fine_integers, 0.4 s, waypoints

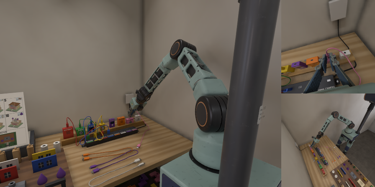R 763 -166 114, 71 -5 -71, -7 -100 0, 12. Camera -192 448 518, 78 -58 -22, -59 -80 0
76251,-16612,11427,28767,-1079,11934,1197

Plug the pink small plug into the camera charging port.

76250,-16612,9827,28755,-1081,11920,15
